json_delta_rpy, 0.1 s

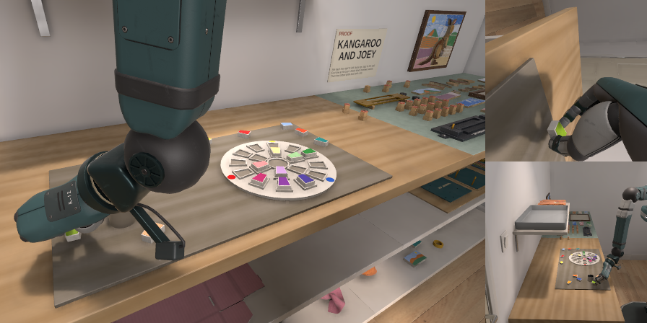R 514 386 37, 69 -6 -72, 10 99 2, 7, tips 15 31 125, 16 62 126, 6 44 67. Base. Camera 134 352 318, 74 -46 -48, -51 -86 4

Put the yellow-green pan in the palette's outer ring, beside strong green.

{"arm": {"position": {"x": 1.7, "y": -8.8, "z": 6.3}, "rotation": {"roll": 0.2, "pitch": 0.2, "yaw": -0.8}, "grip": 0.00}}
